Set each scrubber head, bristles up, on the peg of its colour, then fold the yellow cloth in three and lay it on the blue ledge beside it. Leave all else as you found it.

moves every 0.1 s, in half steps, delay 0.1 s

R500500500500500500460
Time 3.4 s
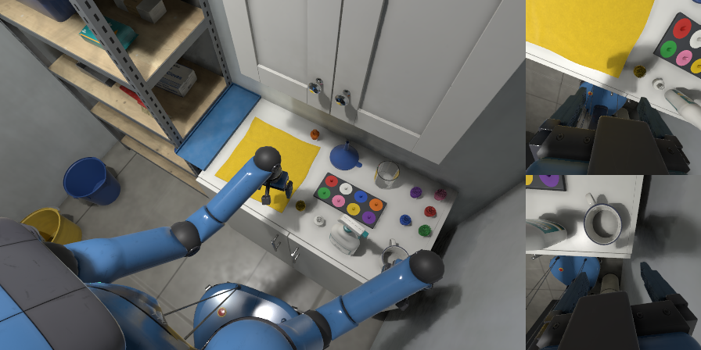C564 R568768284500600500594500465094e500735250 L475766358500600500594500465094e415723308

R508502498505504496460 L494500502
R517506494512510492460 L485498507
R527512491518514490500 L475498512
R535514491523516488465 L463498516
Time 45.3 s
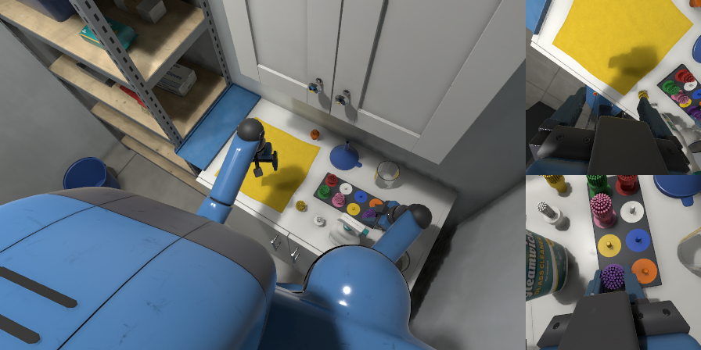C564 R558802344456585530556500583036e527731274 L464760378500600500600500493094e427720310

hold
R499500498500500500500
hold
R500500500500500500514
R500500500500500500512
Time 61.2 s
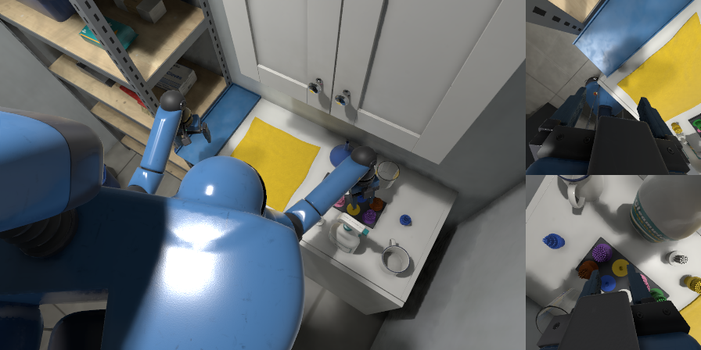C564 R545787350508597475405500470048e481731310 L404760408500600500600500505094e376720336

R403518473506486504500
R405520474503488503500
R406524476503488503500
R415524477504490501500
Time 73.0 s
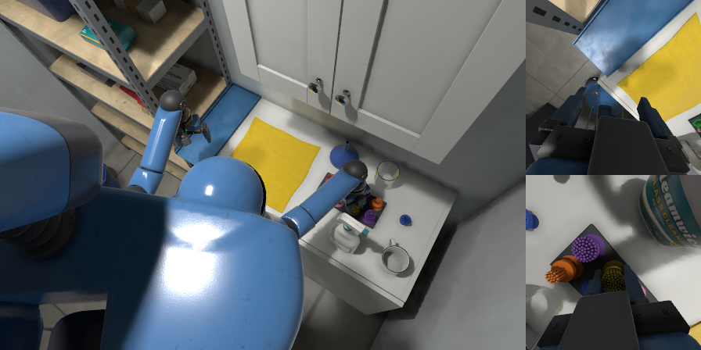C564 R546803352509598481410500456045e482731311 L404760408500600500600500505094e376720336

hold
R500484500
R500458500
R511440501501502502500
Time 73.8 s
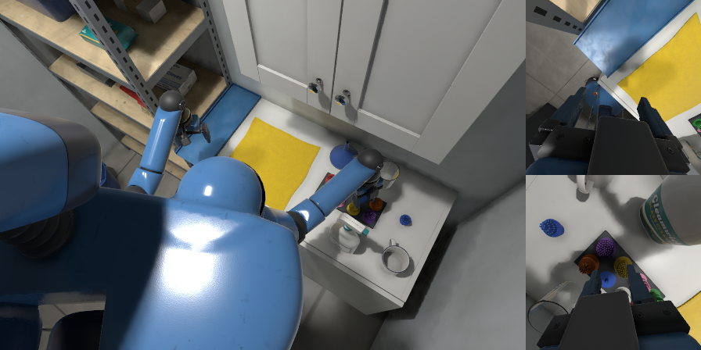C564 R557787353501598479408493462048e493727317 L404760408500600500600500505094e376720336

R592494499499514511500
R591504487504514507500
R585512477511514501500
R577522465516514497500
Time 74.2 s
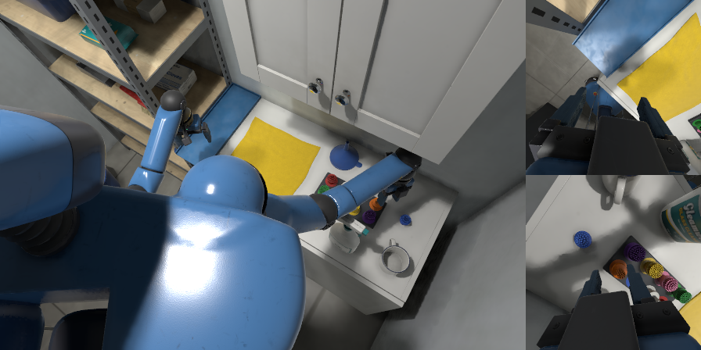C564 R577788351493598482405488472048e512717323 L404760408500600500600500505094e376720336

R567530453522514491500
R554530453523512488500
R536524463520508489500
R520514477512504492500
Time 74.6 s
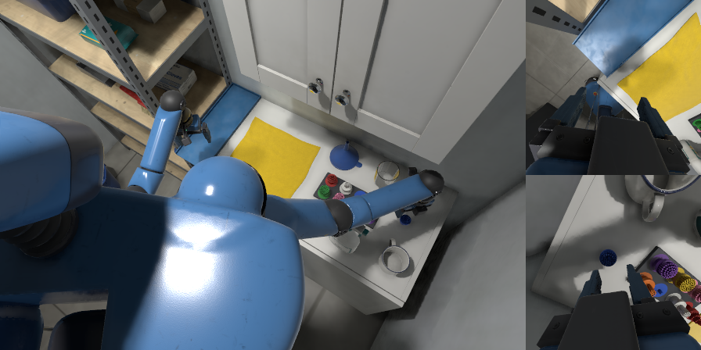C564 R589794341498600498402497480048e517716316 L404760408500600500600500505094e376720336

R507506489
R501502497501500497500
hold
hold
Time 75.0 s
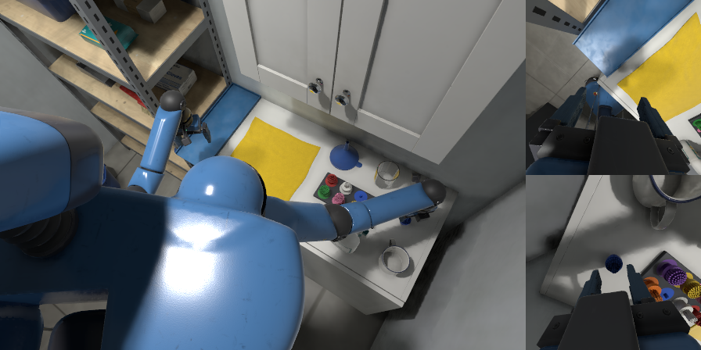C564 R590795340500600500402500480048e517716314 L404760408500600500600500505094e376720336

R498522501
R498546501
R500552500
R500544500
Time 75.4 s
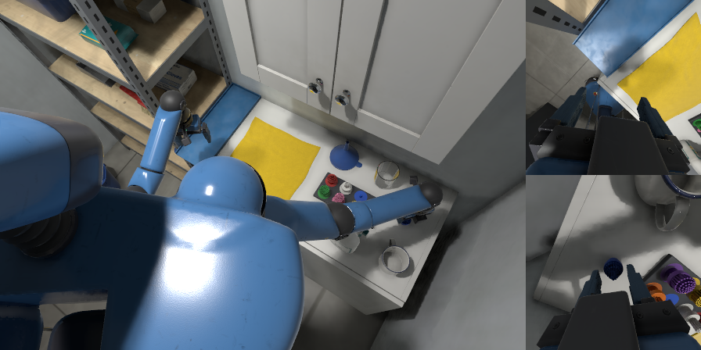C564 R590803340500600500402500480048e520714316 L404760408500600500600500505094e376720336

R500526500
hold
hold
hold
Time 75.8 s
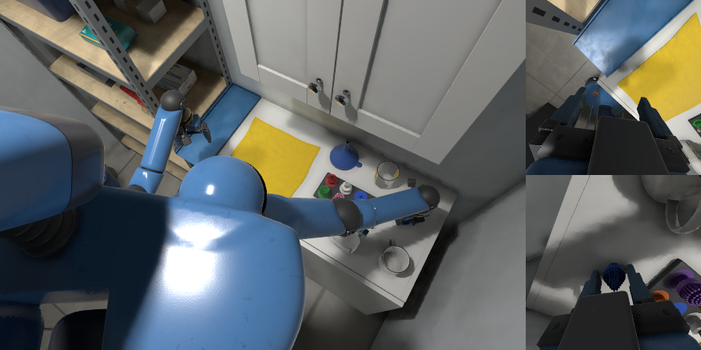C564 R590806340500600500402500480048e522712316 L404760408500600500600500505094e376720336

R500500500500502500500
hold
R500500500500500500478
hold
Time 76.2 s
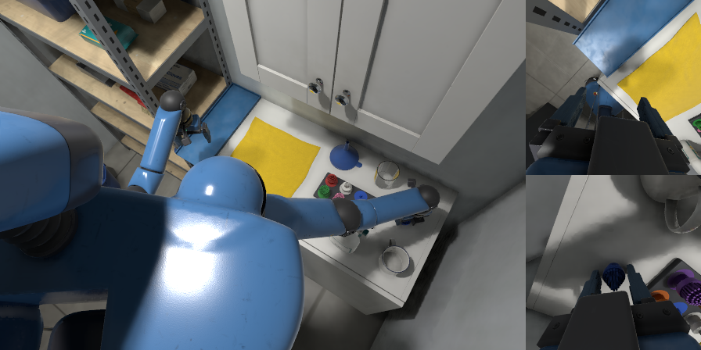C564 R590806340500600500402500481048e522712316 L404760408500600500600500505094e376720336

hold
hold
hold
hold
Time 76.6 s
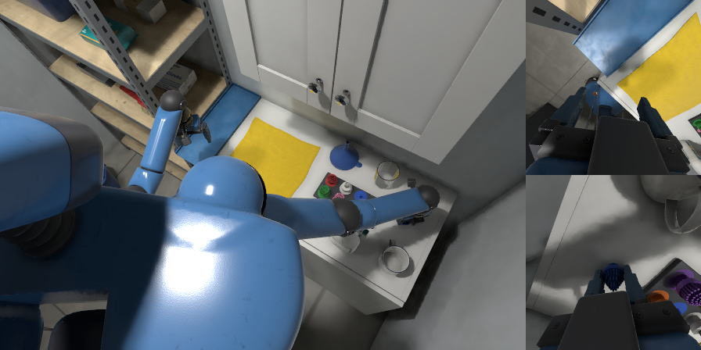C564 R590806340500600500402500481036e522712316 L404760408500600500600500505094e376720336

R499484503
R498458507498500501500
R487444525494500502500
R474444555491500505500
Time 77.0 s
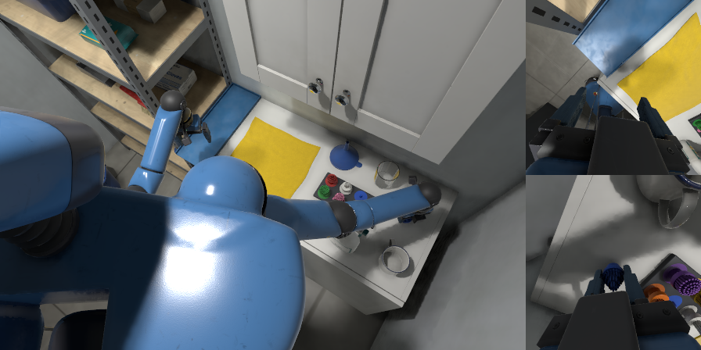C564 R589799343499600499402499481036e518715317 L404760408500600500600500505094e376720336

R458448572489498506500
R446452574490498503500
R432462564494500500500
R421470553499500496500
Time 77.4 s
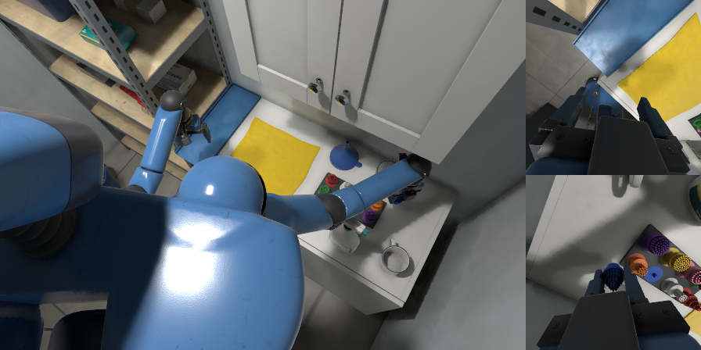C564 R577788358498600492402496480036e510718323 L404760408500600500600500505094e376720336

R412490539505500496500
R409518523508502498500
R420536511510502499500
R440542503509502501500
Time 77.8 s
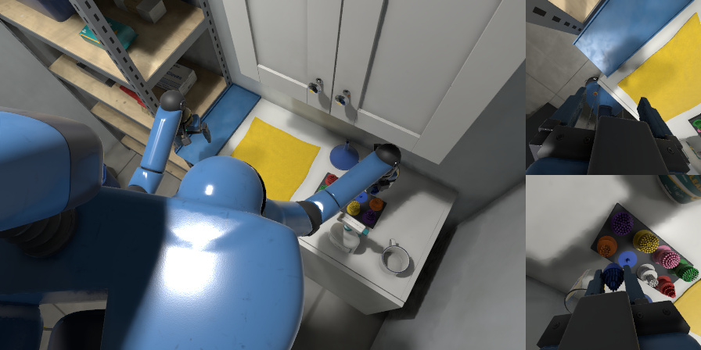C564 R559790365501600497402500481036e495726318 L404760408500600500600500505094e376720336

R465532501507500502500
R487514500
R497502499
R499500498
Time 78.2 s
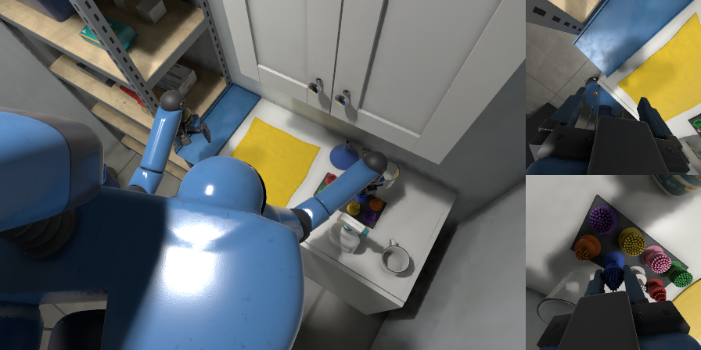C564 R554795365500600500402500481036e491728316 L404760408500600500600500505094e376720336

hold
R497506499
R497520499
R497528499
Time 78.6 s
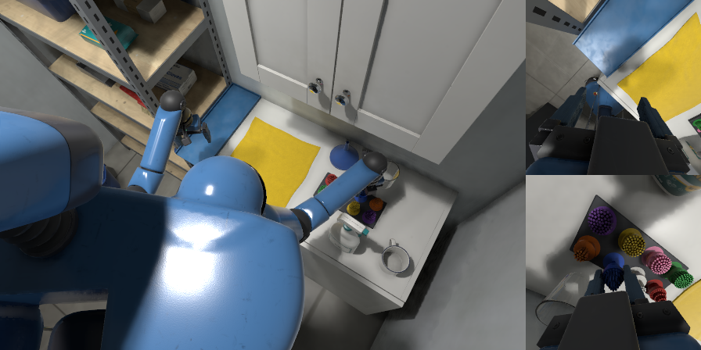C564 R554797364500600500402500481036e491728316 L404760408500600500600500505094e376720336

R500526500
R500522500
R500516500
R500510500
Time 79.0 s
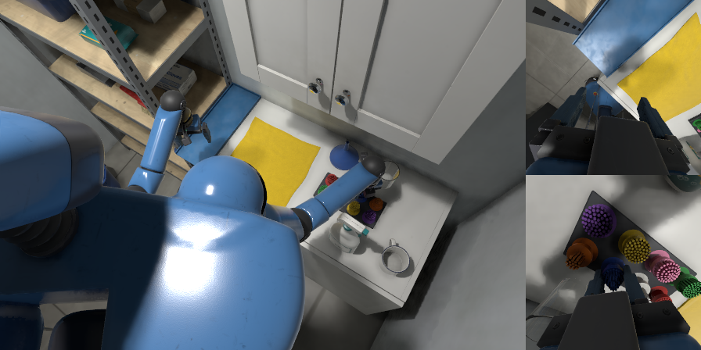C564 R554802365500600500402500481036e492728317 L404760408500600500600500505094e376720336

hold
R500500500
hold
hold
R500500500500500500515
R500500500500500500512
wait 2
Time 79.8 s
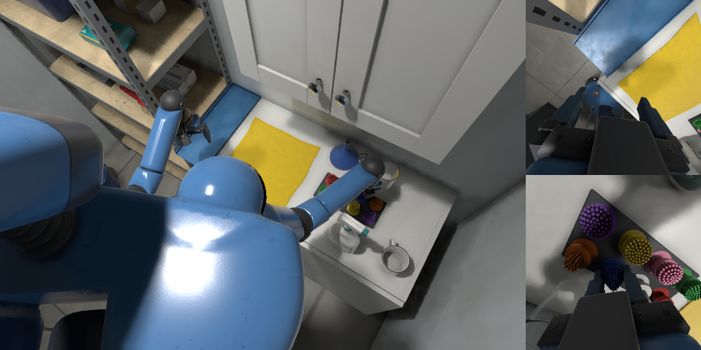C564 R554803365500600500402500481036e492728317 L404760408500600500600500505094e376720336

hold
hold
R500482500
R500450500
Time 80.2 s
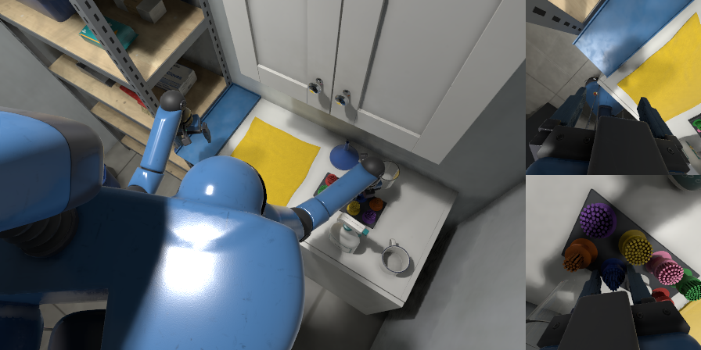C564 R554802365500600500402500481048e491728316 L404760408500600500600500505094e376720336

R494436500500494500500
R486440502501482497500
R479450507501470496500
R476466510500464494500
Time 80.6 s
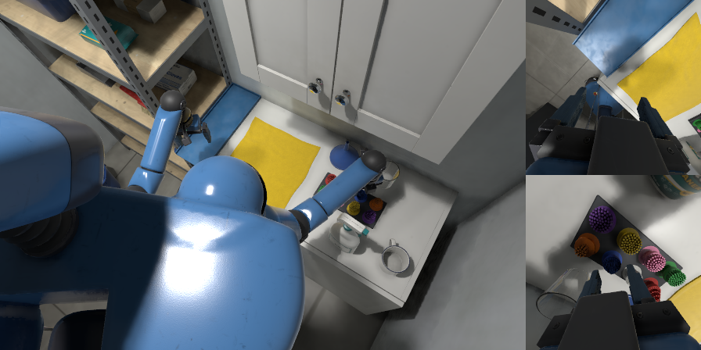C564 R552789365502600501404502472048e488729314 L404760408500600500600500505094e376720336

R475476508500464494500
R477478507500464494500
R476478510500462494500
R476478510500462494500
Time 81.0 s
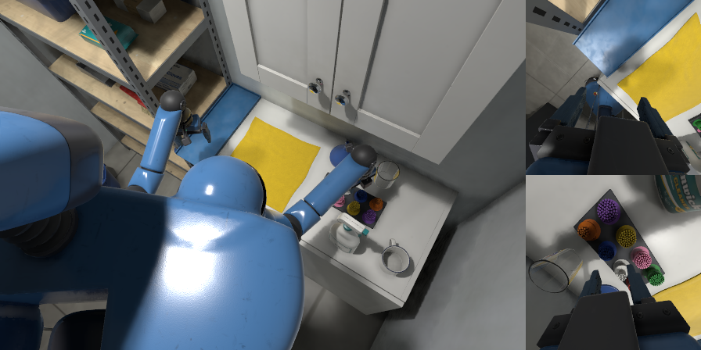C564 R547784367507600502416507447048e483731312 L404760408500600500600500505094e376720336

R475478508500464494500
R475476508499464492500
R475478508499464492500
R478478509499464492500
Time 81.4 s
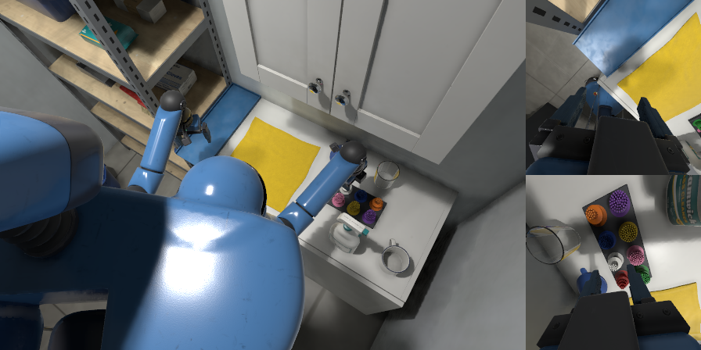C564 R541779369512599504435511425048e478732310 L404760408500600500600500505094e376720336

R478478509498464492500
R476478510497464490500
R476478510497464490500
R475478508497464490500
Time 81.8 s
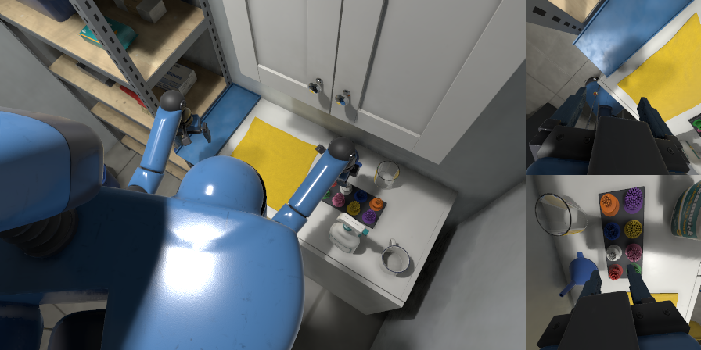C564 R536774372517598507459513410048e475733307 L404760408500600500600500505094e376720336

R477476507497464490500
R478478509494464489500
R478478509494466489500
R476478510494466489500
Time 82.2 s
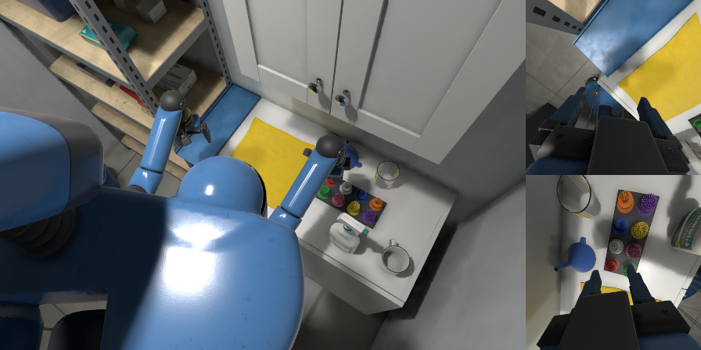C564 R531769374523597509487512402048e472733305 L404760408500600500600500505094e376720336

R476478510494464487500
R477478507494466487500
R477478507494466487500
R478478509494466487500
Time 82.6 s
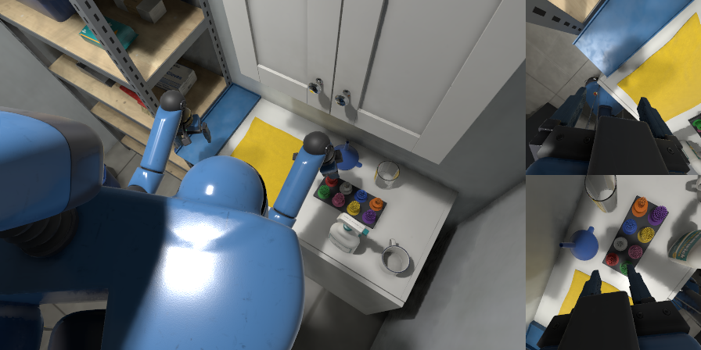C564 R525764376530595511515507401048e470733303 L404760408500600500600500505094e376720336

R480480509492470490500
R483484506493476492500
R490490503496484493500
hold
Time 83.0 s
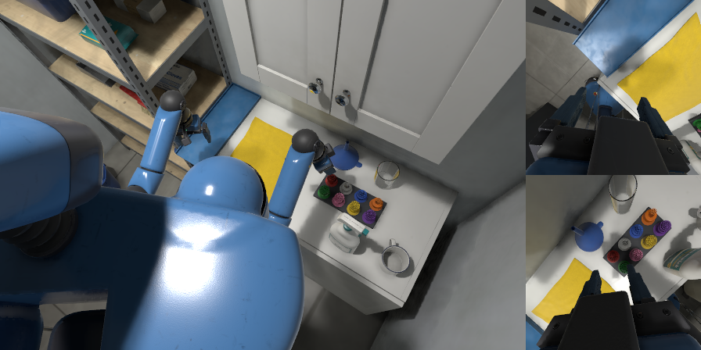C564 R521760377534593513535500406048e469733302 L404760408500600500600500505094e376720336

R500498500
hold
hold
B501503497
B503510489
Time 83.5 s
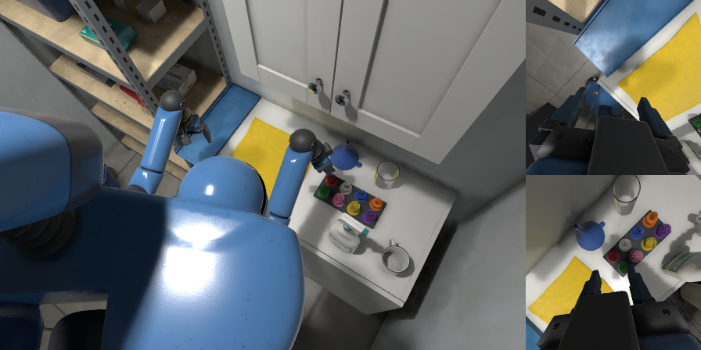C564 R521759377535593514537500407048e468733302 L404760408500600500600500505094e376720336

B507520478
R494498502 B511530466
B515539456
B518547447
